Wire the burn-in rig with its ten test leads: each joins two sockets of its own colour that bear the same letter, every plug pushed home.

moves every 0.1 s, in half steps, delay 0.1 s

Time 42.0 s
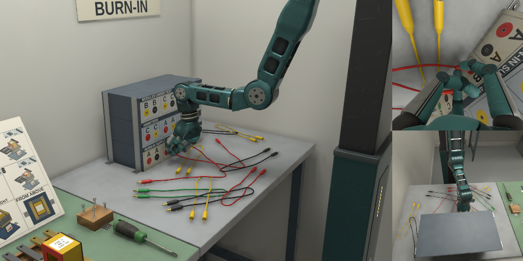C520 R482644576461588527428453550019t500530607i511506650m490506650e550579540

R494500505
hold
hold
hold
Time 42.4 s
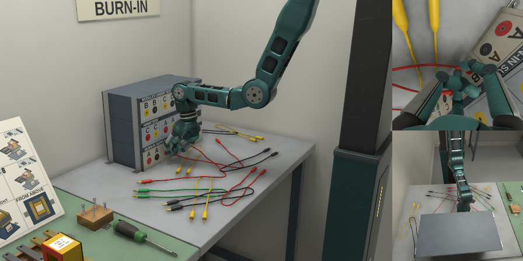C520 R481644577461588527428453550019t500530607i511506650m490506650e549578540

Ri497498496m504498495
Rt500500499i511507498m489506498
hold
Ri513507499m488507499
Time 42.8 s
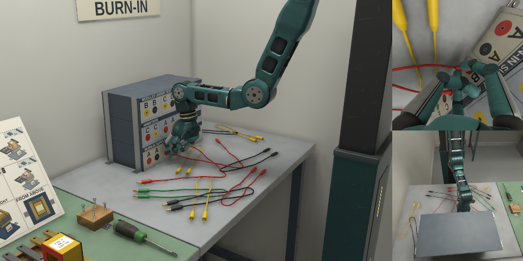C520 R480644577461588527428452550021t500530607i513507648m489506647e548578541

Ri502501503m496502503
Ri497498504m501499504
R501500497i494497504m504498504
hold
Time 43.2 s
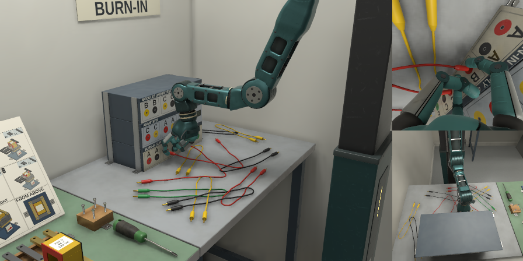C520 R480644577461588527428452550036t500530606i521512651m479512650e548578541

Rm502499501
hold
hold
R505504497504500509500
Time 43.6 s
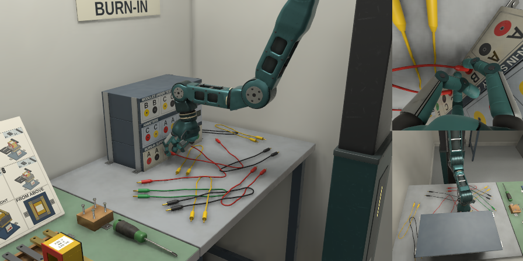C520 R480644577461588527428452550030t500530606i517510652m482510652e548578540

R511506495512500519500
R514506493516500523500
R513504494515500521500
R506504495509500513500
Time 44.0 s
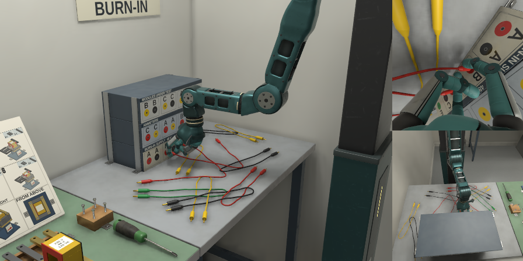C520 R482645576450579534435439545030t500529606i517510652m482510652e557581536

R501502497
hold
hold
hold
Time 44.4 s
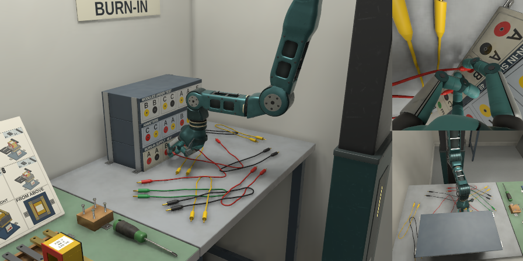C520 R482645576447577536437436544030t500530606i517510652m482510652e561582534

Ri491495500m509495500
Ri478487487m521488488
Ri478487486m522487486
Ri479488484m521488484
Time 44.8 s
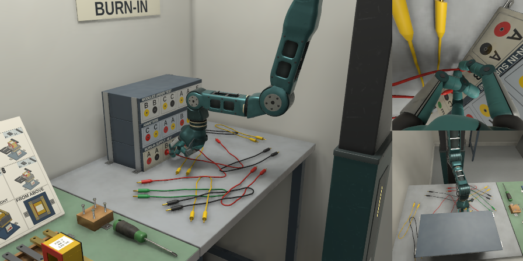C520 R483645576447577536437436544017t500529606i509505650m490506650e561582534

Ri479488484m521488484
hold
hold
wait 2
R490498507
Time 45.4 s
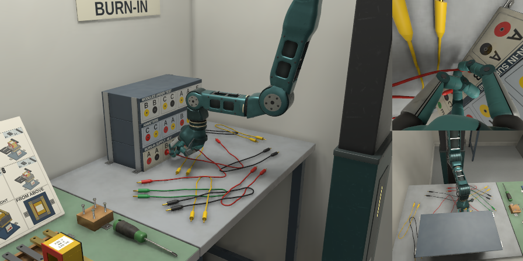C520 R482645576447577536437436544017t500530606i509505650m491505650e561582534

R480496514
R473494518
R470494520
R471494519
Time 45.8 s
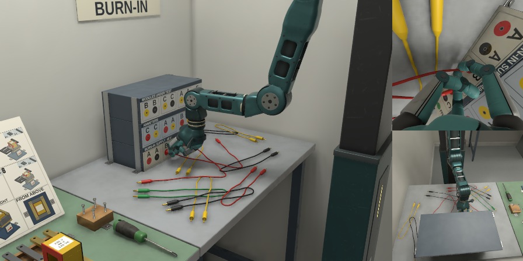C520 R481645577448578536436437544017t500530606i509505649m491505649e558581535

R470492520
hold
hold
hold
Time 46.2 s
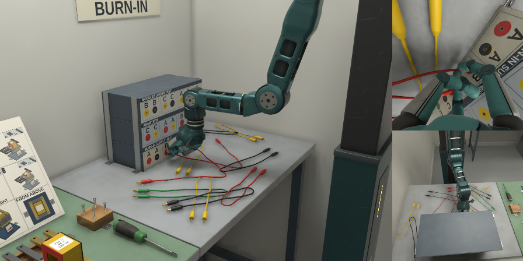C520 R481645577449578535436438545017t500529606i509505649m491505649e557581536

R480494514
R489496510
R496498506
R499498503
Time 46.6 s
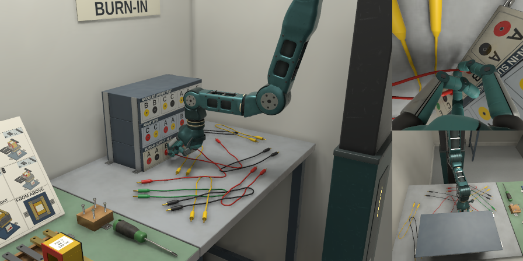C520 R481645577448577536436437544017t500530606i509505649m491505649e558581535

R501498502
hold
hold
Ri496498495m504498495
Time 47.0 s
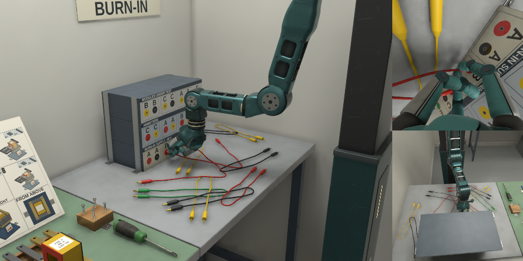C520 R481645577447577536437436544017t500529606i509505649m491505649e560582535

Ri511506499m489506499
Ri511506498m489506498
Ri511506498m489506498
Ri506504502m494503502
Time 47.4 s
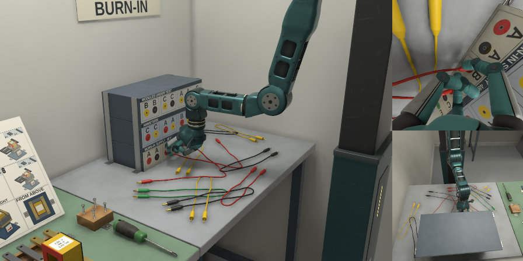C520 R481645577447577537437436544030t500530606i517510647m483510647e560582535

R499500498i500500504m500500504
Ri497498504m504498504
Ri496498503m504498503
Rt500500501
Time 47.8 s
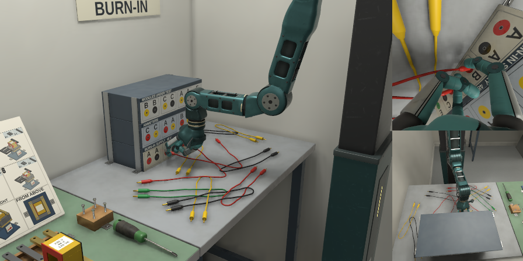C520 R481645577447577536437436544032t500530606i519511651m481511651e559582535

hold
hold
R515478490
R533456481500502500500
R555456486499516498500
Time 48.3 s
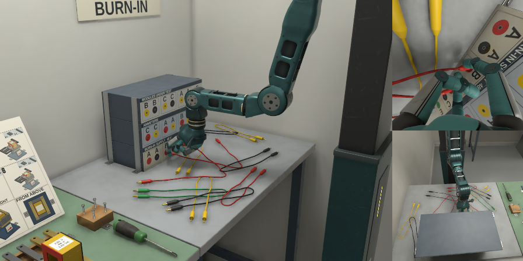C520 R482643576447577536437436544030t500530607i517510652m483510652e561582534

R574466496498532496500
R588484505496544496500
R592498510496552496500
R589504512496554496500
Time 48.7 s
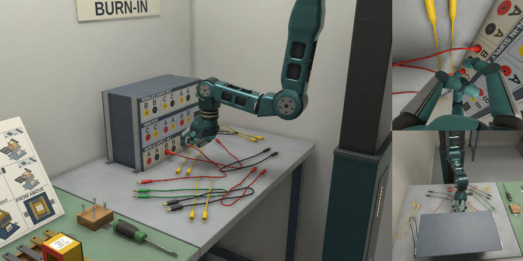C520 R498636575457578545447438557030t500530607i517510652m483510652e571583529

R581506511494556496500
R577506511494556496500
R573504513494556496500
R572502513493554499500
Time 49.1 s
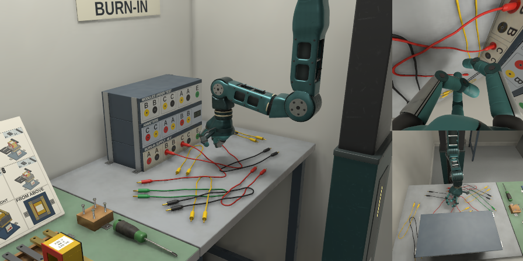C520 R517637578481582555474442577030t500530607i517510652m483510652e579584524

R571504512493554499500
R572504513493556499500
R572504515493556499500
R575504516494554501500
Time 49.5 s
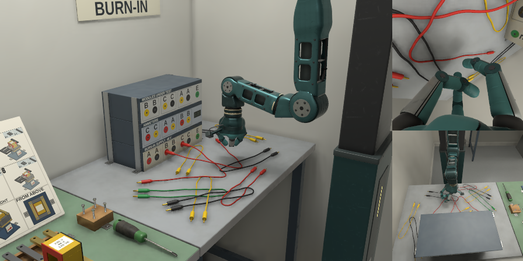C520 R534637580505585553508447584030t500530607i517510652m483510652e582583521

R578504517494554501500
R586504520495554503500
R591506521495552503500
R588510519496544502500
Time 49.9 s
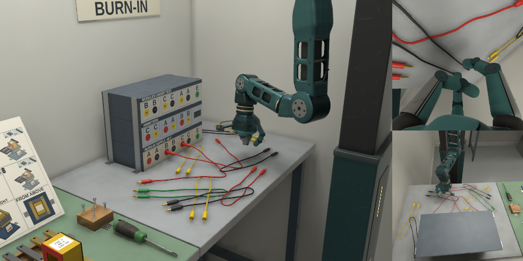C520 R552638584523588542543452576030t500530607i517510652m483510652e581583518

R575512516498534501500
R553518512498522501500
R531522509500512500500
R513516504
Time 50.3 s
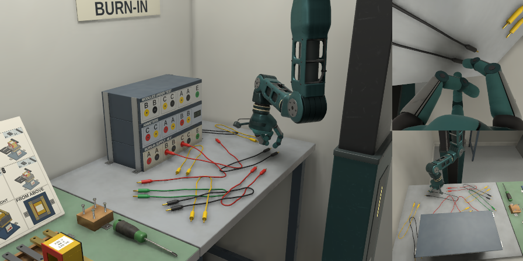C520 R568641587532589532563455563030t500530607i517510652m483510652e578583516

hold
hold
hold
R502516499500498500500
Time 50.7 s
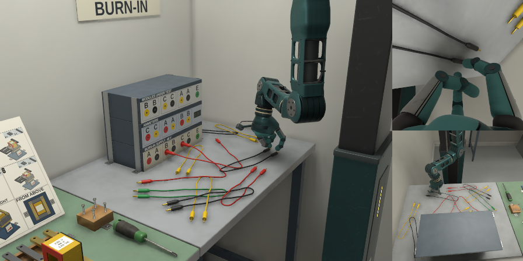C520 R570644588533589532564455562030t500530607i517510652m483510652e578583516

R504530498
R504528498
R500520500
R498512501
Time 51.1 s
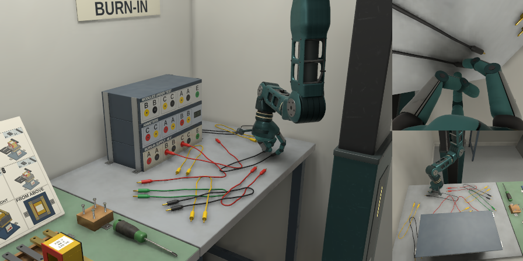C520 R571648587532589532564455562030t500530607i517510652m483510652e578583516

hold
R500500500
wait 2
Ri483490494m518490493
Ri478487486m522487486
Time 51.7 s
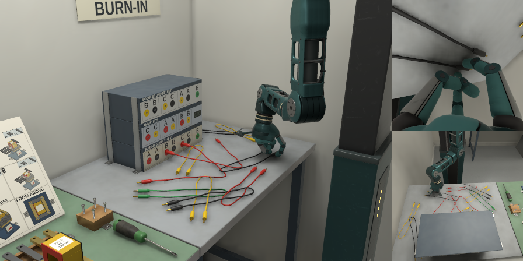C520 R571650587532589532564455562030t500530607i517510652m483510652e578583516

Ri479488485m521488485
Ri479488484m521488484
hold
hold
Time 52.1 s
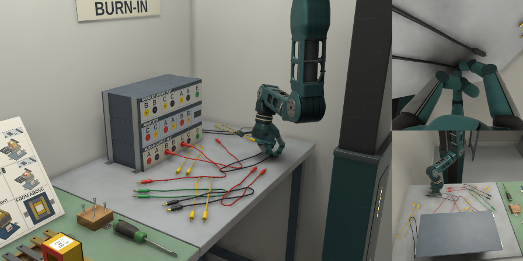C520 R571650587532589532564455562019t500530607i511506650m490506649e578583516

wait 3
R486478489510500493500
R470458477521500485500
R462454468529500481500
R455458464531500478500
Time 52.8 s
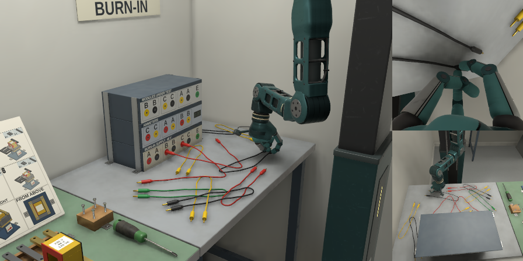C520 R568645585537584539561446559019t500529607i511506650m490506650e581582512

R453462463533502477500
R450462462534502479500
R447462462535502480500
R443456457530502487500
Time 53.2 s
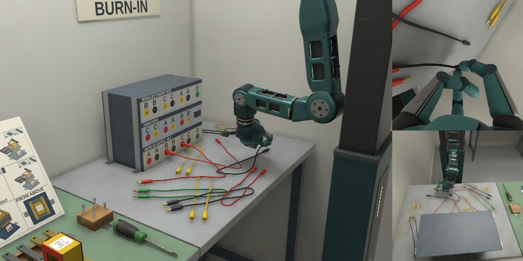C520 R558635578551565557550424542019t500530607i511506650m490506650e592581515

R437448451519502497500
R433442451512502505500
R431442452504502509500
R425452462500500509500
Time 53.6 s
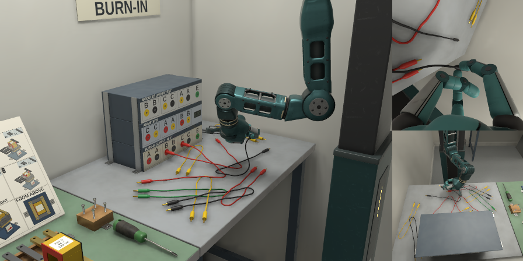C520 R545624568553552566547416527019t500530607i511506650m490506650e587583525

R414468476496500506500
R409494496495496503500
R410516512496490500500
R427530519498474496500
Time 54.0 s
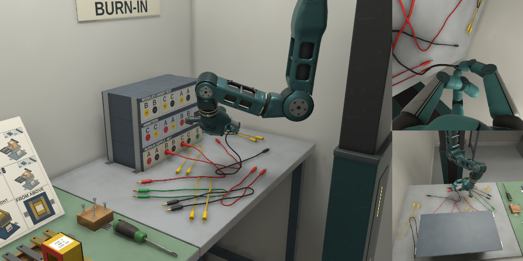C520 R526617562550556566551419529019t500530607i511506650m490506650e571583527

R446532518501456493500
R464530513503446492500
R474526511504446494500
R477524512502446495500
